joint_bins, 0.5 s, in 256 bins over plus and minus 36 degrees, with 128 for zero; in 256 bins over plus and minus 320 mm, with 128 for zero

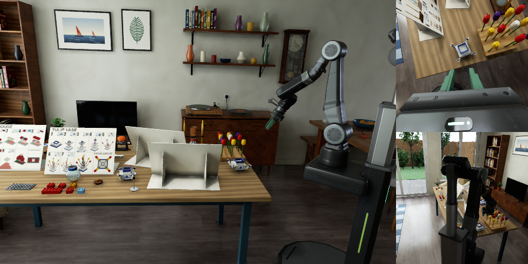R joints 5 18 108 34 34 116, 475 -21 315, 42 28 -86, 55 -83 0, 34. Torso joints 526. Base. Camera -244 1557 732, 61 -74 -27, -76 -64 3

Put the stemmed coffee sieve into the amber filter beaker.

128 128 128 128 128 128 79 128 105 184 99
